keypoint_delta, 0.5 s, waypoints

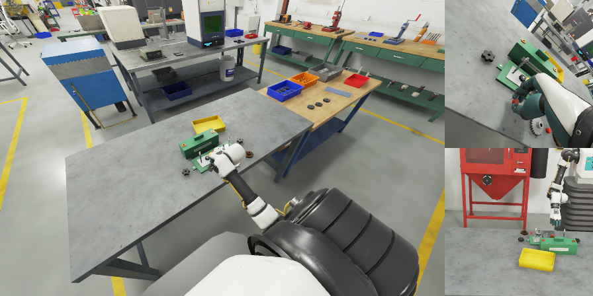R -29 650 460, 0 100 1, -59 -1 80, 7, tips 15 35 124, 24 57 126, 6 57 125, -10 41 57, -22 41 52. Base. Head -36 47. Camera 709, 0 74 68, 100 0 0

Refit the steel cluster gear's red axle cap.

R503467597495499504504499492t501510497i499495498m499495498r499502499l500500500 B500500500
